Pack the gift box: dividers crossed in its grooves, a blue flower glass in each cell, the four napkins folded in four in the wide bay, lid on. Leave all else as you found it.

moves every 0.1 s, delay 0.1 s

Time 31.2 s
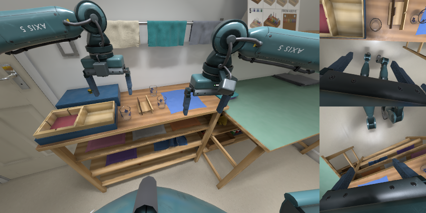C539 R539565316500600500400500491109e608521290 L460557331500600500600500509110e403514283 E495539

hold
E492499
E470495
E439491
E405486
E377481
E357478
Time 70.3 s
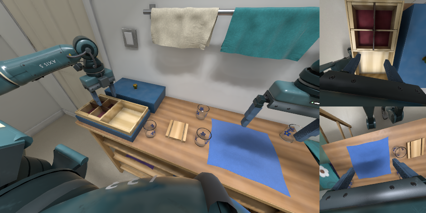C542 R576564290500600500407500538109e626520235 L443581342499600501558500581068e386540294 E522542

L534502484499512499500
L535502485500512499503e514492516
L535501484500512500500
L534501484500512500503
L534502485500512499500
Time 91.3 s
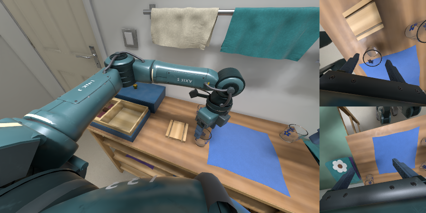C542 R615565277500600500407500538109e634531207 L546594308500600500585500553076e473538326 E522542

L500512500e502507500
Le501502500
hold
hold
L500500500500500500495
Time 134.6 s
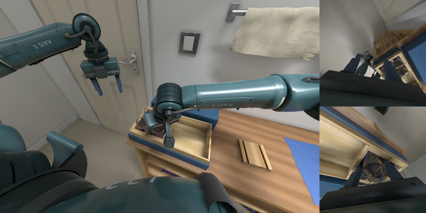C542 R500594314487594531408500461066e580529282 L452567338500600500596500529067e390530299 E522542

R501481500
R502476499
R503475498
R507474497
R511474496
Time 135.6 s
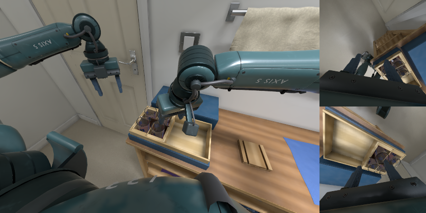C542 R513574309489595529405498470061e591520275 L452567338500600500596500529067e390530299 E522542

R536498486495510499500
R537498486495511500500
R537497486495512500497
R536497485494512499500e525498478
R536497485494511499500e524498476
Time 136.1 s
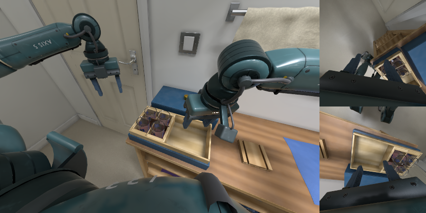C542 R533573301494597522401497490058e605520265 L452567338500600500596500529067e390530299 E522542

R536498485494511500500e524501475
R536498486495511500496e523502474
R535497486495511499500
R534497486495510499500
R533498487495510500500
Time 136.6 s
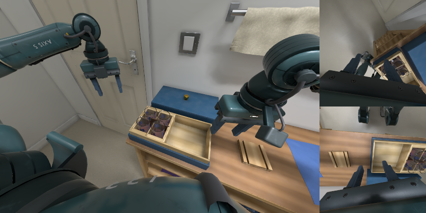C542 R552571293498599513401497511054e618520252 L452567338500600500596500529067e390530299 E522542

R532498487495510500500
R531497488495509500500
R529497488496509499496
R527498489496509499500e510500477
R525498490496508500500
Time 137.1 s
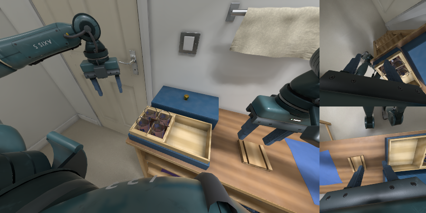C542 R569570287500600505404498528050e626523238 L452567338500600500596500529067e390530299 E522542

R523498491496507500500
R520499492497506500500
R512499495
hold
R500500500
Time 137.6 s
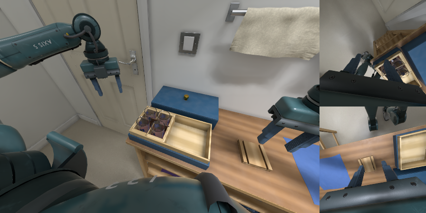C542 R578569283500600500407500538050e630525229 L452567338500600500596500529067e390530299 E522542

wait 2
R500500500
B500497500
B500494500
B500491500
B500489499
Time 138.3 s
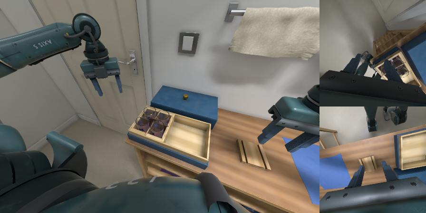C542 R578569283500600500407500538050e629525229 L452567338500600500596500529067e390530299 E522542

B500486499
B500483499
B500480500
B500477500
B500475499
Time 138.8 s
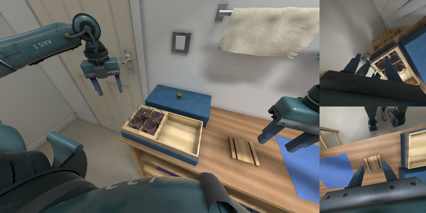C542 R578569283500600500407500538050e629525229 L452567338500600500596500529067e389530299 E522542

B500473499
B500471499
B499468499
B499466499
B500465499
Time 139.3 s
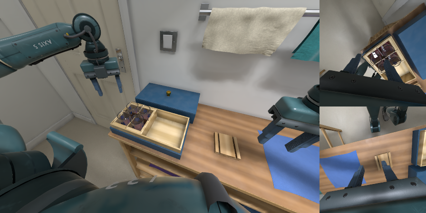C542 R578569283500600500407500538050e628525230 L452567338500600500596500529067e388530299 E522542

B500464499
B500463498
B500462498
B500461499
B500460499
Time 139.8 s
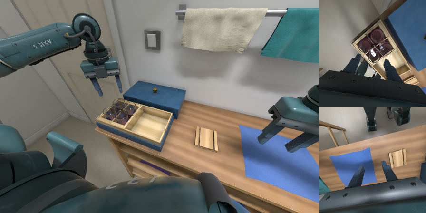C542 R578569283500600500407500538050e628525230 L452567338500600500596500529067e388530299 E522542

B500460499
B500460498
B499460498
B499460499
B500461499
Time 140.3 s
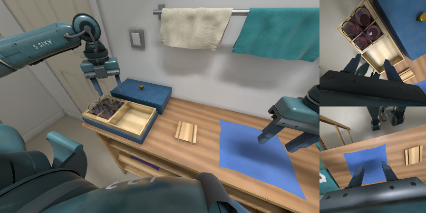C542 R578569283500600500407500538050e628525230 L452567338500600500596500529067e388530299 E522542

B500462499
B500463499
B500463499
B500465498
B500466498
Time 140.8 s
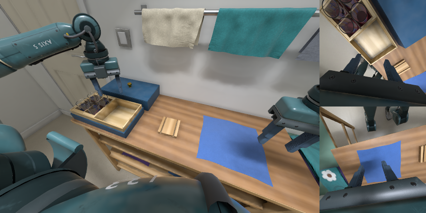C542 R578569283500600500407500538050e628525230 L452567338500600500596500529067e388530299 E522542

B500468499
B500470499
B499473499
B499475499
B500477500
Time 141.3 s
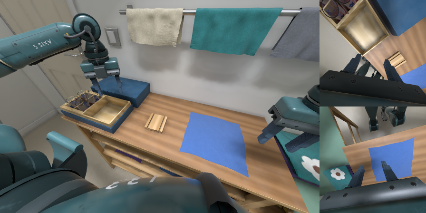C542 R578569283500600500407500537050e628525229 L452567338500600500596500529067e389530299 E522542

B500480500
B500482499
B500485499
B500488500
B500491500
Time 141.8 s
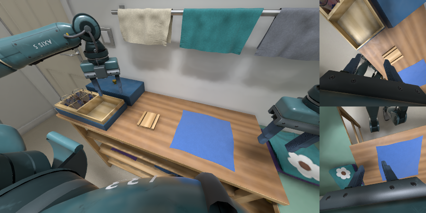C542 R578569283500600500407500538050e629525229 L452567338500600500596500529067e389530299 E522542

B500494500
B500497500
hold
hold
E498501
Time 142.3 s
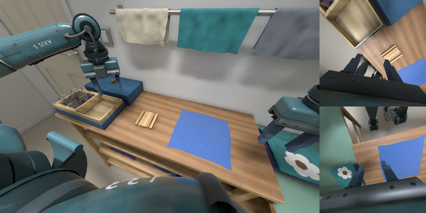C542 R578569283500600500407500538050e630525229 L452567338500600500596500529067e390530299 E522542

E481505
E454512
E428519
E419522
E433519
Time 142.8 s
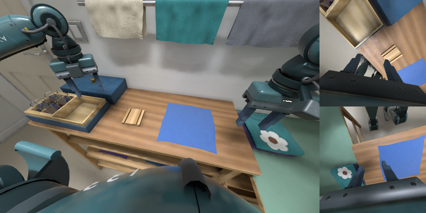C545 R566568297500600500402500519050e627523254 L431566326500600500588500548067e378529276 E511545

hold
hold
hold
hold
hold
hold
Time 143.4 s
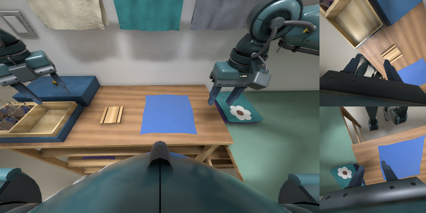C548 R551567308500600500400500500050e619522277 L414564312500600500578500563067e371528252 E500548

hold
R500501502499504500500 L507502502500497499500
R500503504499508501500 L514504504499494499497
R500504505499510501500 L519505505498493498500
R501504505498511501500 L521506505499493498500
R500504506498513501500 L522506506499492498500
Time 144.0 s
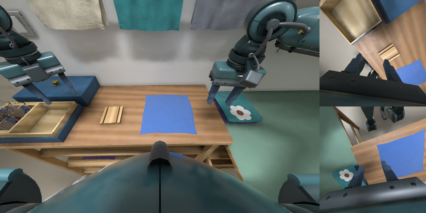C548 R551568310499600499401499512050e619523278 L420566313502600499572499569064e372527256 E500548

R500505506498514502497 L523507507499491497496
R500505506498514502500 L524507507499490497500
R500505506498514502500 L526507506498490497500
R499505507498514501500 L527507507498490497500
R500506508498515501500 L527508508499489497495e511492517
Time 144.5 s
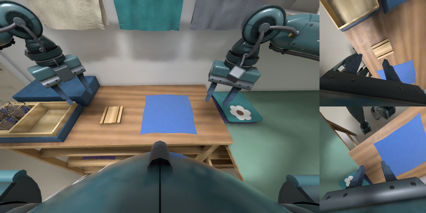C548 R551571313495600495407497537047e619524278 L433570317507600497559499581060e376524264 E500548

R500506508498516502500 L528508508499489497500
R500505508498516502500 L529507508499489497500
R500505508497516502500 L530508508498489497500
R499506508497517502500e500500500 L530509509498489497495
R500506508498517501500e500499500 L530508509498488496500
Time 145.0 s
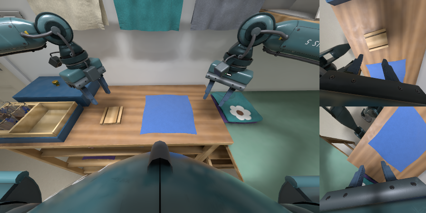C548 R551574317490599493422497563047e619526279 L449574321513599496541499591051e383521274 E500548

R500506508498517501500e500500500 L529508508499488496497
R500506508497517502500 L529509508499489497500
R500506508497517502500 L529510508498489497500
R500506508498516502500 L528512508499490497500e516498516
R499506508498516502500 L525514508500492497500
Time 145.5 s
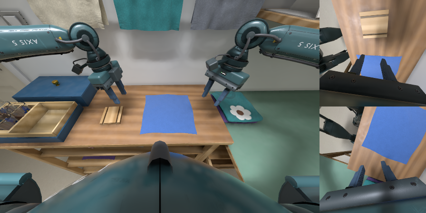C548 R551577321484598492446498584047e619526279 L464579325519598496521500598047e391520284 E500548

R498507509498516502500 L523517508500493498500
R497510509498516501500 L521520507500494498500
R493517510499514501500 L520520506500495498500
R488522510499513502500 L518519506500495499500
R486525510500512502500 L517518506500495499500
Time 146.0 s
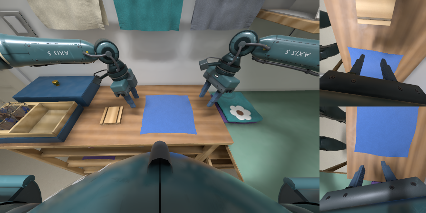C548 R549583326480598494471500596047e618528281 L476589329523597498509500600047e399523292 E500548

R486526510500512502500 L517517506500496498500
R486525509500511502500 L516516506500496498500
R487523509500510502500 L515515505500496499500
R488521509500510502500 L514514504500496499500
R490518507500509501500 L512512504501497499500
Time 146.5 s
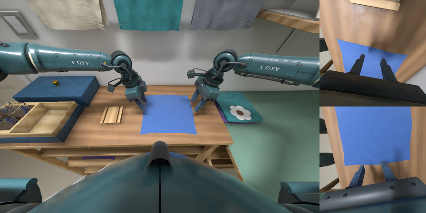C548 R542597332475597498492500600047e614534286 L485598332525597499501500600047e406527297 E500548

R494511504500505501500e496502504 L507508503
Re500498500 L502502501500499500500
hold
hold
L500500500
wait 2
R499505500 L500507500
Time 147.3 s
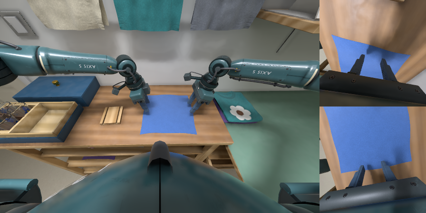C548 R539601333474597500498500600047e612535288 L487601333526597500498500600047e408528299 E500548

R499511500 L499514500e501503501
R499514500 L499518500
R499513500 L500516500
R499508500 L500510499
R500503500
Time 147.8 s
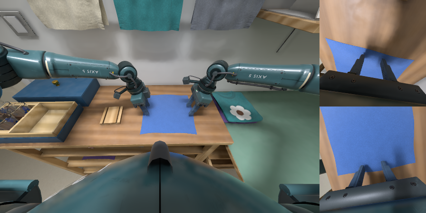C548 R539605333474597499498500600047e612537289 L487607333526597500498500600047e409530300 E500548

hold
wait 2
R500501500 L500501500
R499502500 L501502500
R499503500 L501503500
R499503500 L501503500
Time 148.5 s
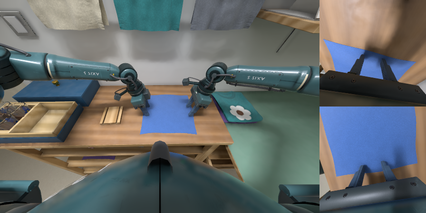C548 R539607333474597500498500600047e612538289 L487608333526597500498500600047e409531300 E500548

R499503500 L500503500
R499503500 L500503500500500500497
R499503500 L500503500500500500509
R500503500 L500503500500500500490
R500502500
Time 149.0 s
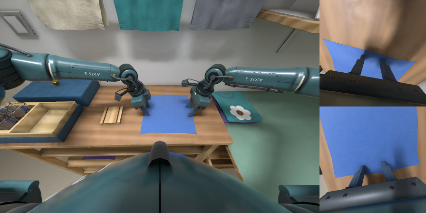C548 R538608333474597500498500600047e611538289 L487608333526597501498500600046e409531300 E500548

R500502500500500500497 L500503500500500500504
hold
hold
hold
hold
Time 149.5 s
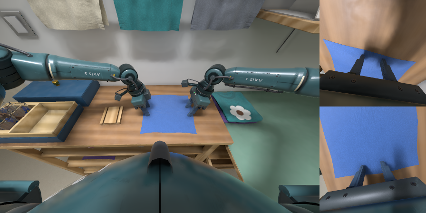C548 R538608333474597500498500600044e611538290 L487608333526597501498500600046e409531301 E500548

hold
R500503500
L500504500
hold
R499504500500500500496 L500504499500500500494
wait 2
R500503500 L500503501
R500504500499500500495 L500503501500500500495
hold
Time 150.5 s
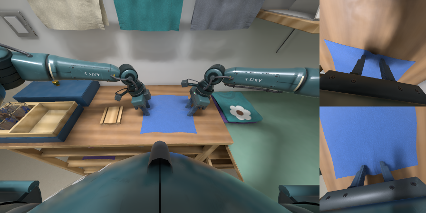C548 R538608334474597500498499600040e611538290 L488608333526597501498500600041e409531301 E500548

hold
L500504500
R500503499500500500495 L500504500500500500496
hold
R501504500 L499503500
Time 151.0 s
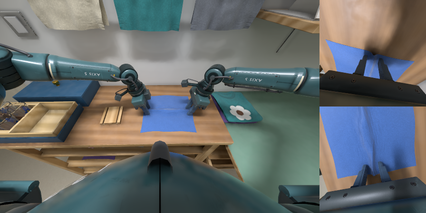C548 R538608333474596500498499600031e611539290 L488608333526597501498500600032e409531301 E500548

hold
R500504500499500499496 L500504500500500501495
hold
R500504500500500500500
hold
R500504499500500500495 L499503501500500500495
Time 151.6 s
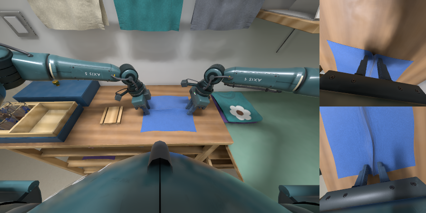C548 R538608334474597500498500600027e611538290 L488608333526597501498500600027e410531301 E500548

hold
R501504500 L500504500
L500504500
R501504500499500500495 L500504500500500500495
hold
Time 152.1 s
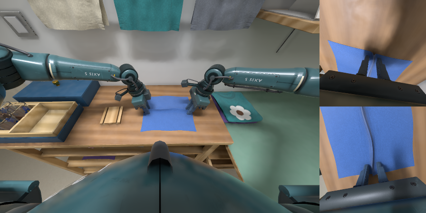C548 R538608334474597500498499600018e611539290 L488608333526597501498500600019e410531301 E500548

hold
hold
R500504500500500499495 L499504500499501500495
hold
L499503501500500500500
hold
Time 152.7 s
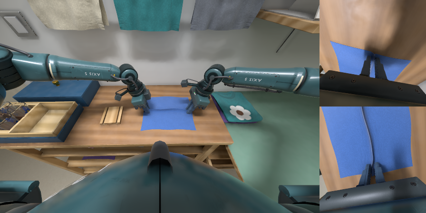C548 R538608334474597500498499600013e611538290 L488608333526597500499500600013e410532301 E500548

R500504500499500500496 L500504500500500500497
L500504500500500500497
L500504500500500500497
R500504499500500500500
R500504499500500500497
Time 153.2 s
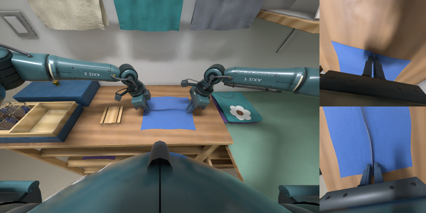C548 R538608334474597500498500600009e611539290 L488608333526596501499499600006e409532301 E500548

hold
R501504500500500500504 L499503500
hold
R500504500499500500495 L500504501499500501495
hold
hold
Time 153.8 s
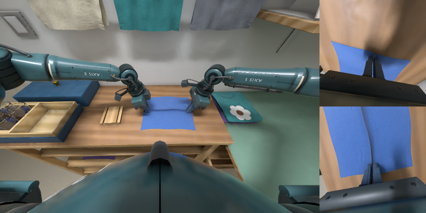C548 R538608334474597500498499600002e611539290 L488608333526597501499500600002e410532301 E500548

L499504499500500500500
hold
hold
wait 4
R501499500 L500499500
R501494500 L500493500
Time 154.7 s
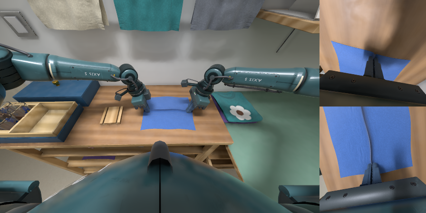C548 R538608333474597500498500600001e611539290 L487608333526597501499500600002e409531301 E500548

R500488500 L500487500
R500484499 L500484499
R500483500 L500483500
R500482501 L500482501
R500481501 L500481501
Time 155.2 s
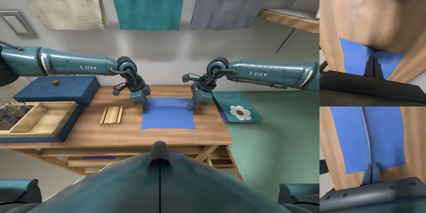C548 R538601333474597499498500600001e611536289 L487601333526597500499500600002e409529300 E500548

R501481502 L500480501
R500480502 L499480502
R500480502 L499480502
R500480503 L499480503
R500482503 L499481503
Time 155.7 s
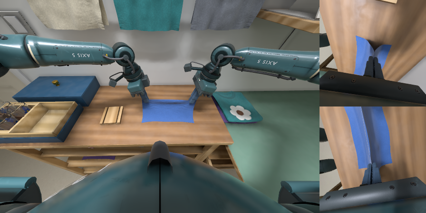C548 R538590334474597499499500600001e612532288 L487590334526597500499500600002e408524298 E500548

R501483505 L500482505
R501483506 L500484506
R500485508 L500486508
R500487509 L499486508
R500489508 L499488508
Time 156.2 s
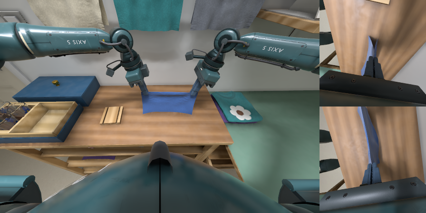C548 R538581337474596499498500600001e610529289 L487581337526597500499500600002e409521298 E500548

R500490506e496492502 L500490506e503493499
R500494504 L500494504
hold
hold
hold
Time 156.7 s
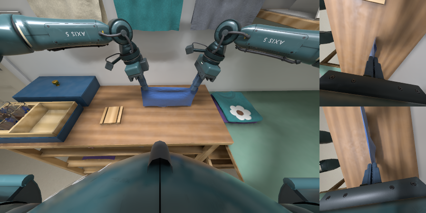C548 R538578340474596499499500600001e608526290 L487578339526597500499500600002e410519298 E500548

hold
hold
hold
hold
hold
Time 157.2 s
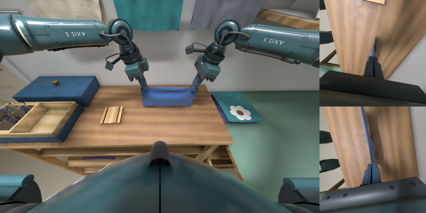C548 R538578340474597499498500600001e608526290 L487578339526597500499500600002e410519298 E500548

R501504498501500500500 L500504498501500500500
R500507495502500499500 L500508496
R500509494502500499500 L500510494502500500500
R500509494503500500500 L500510494503499500500
R501510492503500500500 L501510493503499500500
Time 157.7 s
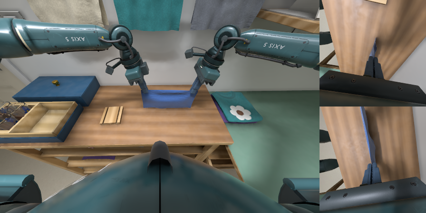C548 R538581338475597502498498600001e610527289 L487581337526597503499498600002e409519297 E500548

R500510491503500500500 L501510492503500500500
R500511491503500500500 L500510491504500500500
R500511490504500500500 L500510490504500500500
R500510488504500500500 L501510489504500500500
R500510488504500500500 L500511488504500500500
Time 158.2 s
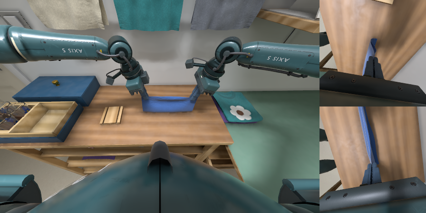C548 R538587333475596508499491600001e613529286 L488586333526596509498491600002e406520296 E500548

R500511488504500500500 L500511488504500500500
R501511488505500500500 L500511488504500500500
R500511488505500501500 L501511487505500500500
R500511487504500501500 L500511487505500500500
R500511487504500500500 L500510488505500500500
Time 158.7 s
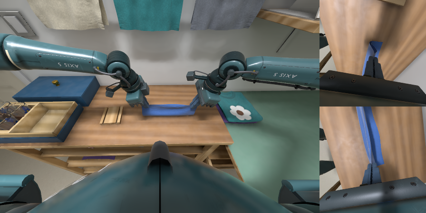C548 R538592326474595517499482598001e618532282 L488592326526595517498483598002e404521295 E500548

R500511487505500500500 L500511487504500500500e499498499
R500510488505500500500 L501511487505500500500
R501510488505500500500 L501511487505500500500
R501510488505500500500 L500510488505500500500
R500510488505500500500 L500510489505500500500
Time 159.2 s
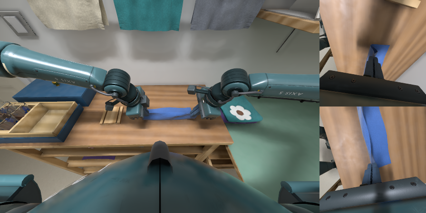C548 R538598319474593525499474596001e621534278 L488598319526593526498474597002e404521295 E500548

R500510488505500500500 L500510489505500500500
R500510488504500500500 L500510488504500501500
R501509489504500500500 L500509488504500501500
R501508490503500500500e503503496 L500508489503500500500
R500507490503500500500e503501497 L500508490503500500500
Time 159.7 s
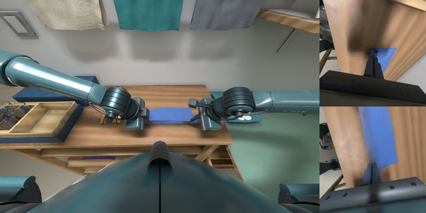C548 R539603313474591533499466594001e623538275 L488603313525591533498466594002e404524296 E500548

R500506490 L500507491
R500506490502500500500 L500506491502500500500
R500505492 L500505492
R500503495 L500503495501500500500
L500501498
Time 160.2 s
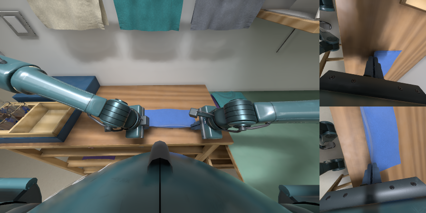C548 R539606309474590536499463593001e624540274 L488606308526590536498463593002e405527297 E500548

hold
hold
hold
R500498497501500500516 L500499497500500500516
R500497494 L500498494
R500498495500500500500 L500498495e502496500
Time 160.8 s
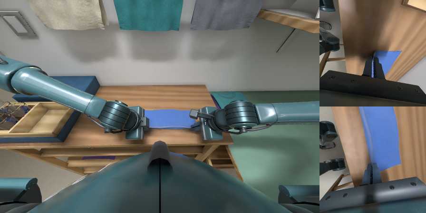C548 R539606307474589536499462593007e625540273 L488606307525589537498463593011e405528297 E500548

hold
hold
hold
R506499500 L494498500
R513498500 L488497500
